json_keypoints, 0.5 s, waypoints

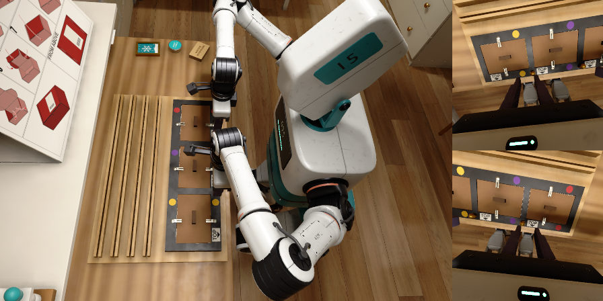R 321 -97 114, 1 0 -100, 1 -100 0, 36. L 321 114 115, 0 -1 -100, 1 -100 1, 36. Base. Camera 400 493 1018, -10 -48 -87, -99 3 10
{"right": {"points": [319.8, -97.2, 234.0, 320.6, -68.7, 114.1, 321.0, -124.9, 113.9]}, "left": {"points": [320.8, 114.6, 234.7, 321.6, 85.9, 114.8, 321.2, 142.0, 114.6]}, "base": [0.0, 0.0, 0.000]}

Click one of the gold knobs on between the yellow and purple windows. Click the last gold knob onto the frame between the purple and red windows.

{"right": {"points": [320.9, -117.8, 273.5, 321.3, -89.7, 153.5, 321.7, -145.9, 153.5]}, "left": {"points": [320.5, 136.3, 274.2, 321.0, 108.1, 154.2, 320.6, 164.2, 154.2]}}
